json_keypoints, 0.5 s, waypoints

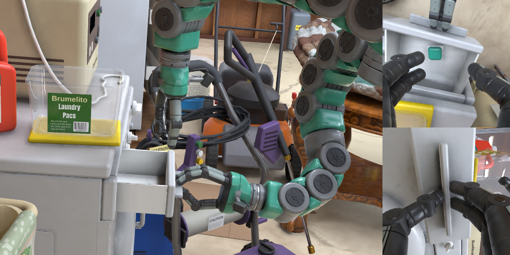R 669 -118 803, 96 26 14, -14 -3 99, 3, tips 0 -10 145, 12 10 146, -12 10 147. L 702 -88 925, 1 0 -100, -40 92 0, 52, tips 0 35 145, 12 -34 147, -12 -33 147. Camera 497 1088 1379, 13 -93 -34, -98 -17 9
{"right": {"points": [554.0, -149.0, 785.7, 670.4, -117.8, 791.4, 667.2, -118.6, 814.3], "thumb": [0.0, -10.2, 144.9], "index": [11.5, 10.3, 146.5], "middle": [-11.5, 9.9, 147.0]}, "left": {"points": [701.5, -87.5, 1044.6, 688.2, -54.8, 924.4, 716.8, -120.5, 924.7], "thumb": [0.0, 35.1, 145.4], "index": [11.5, -33.9, 146.9], "middle": [-11.5, -33.4, 146.9]}}

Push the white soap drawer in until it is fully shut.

{"right": {"points": [641.7, -130.4, 786.0, 758.0, -99.8, 792.8, 755.3, -100.4, 812.7], "thumb": [0.0, -1.0, 140.9], "index": [11.5, 2.8, 143.5], "middle": [-11.5, 0.4, 143.1]}, "left": {"points": [661.3, -30.1, 1105.5, 638.1, 23.3, 985.6, 684.5, -83.1, 985.5], "thumb": [0.0, 59.5, 145.5], "index": [11.5, -59.2, 147.1], "middle": [-11.5, -58.4, 147.1]}}
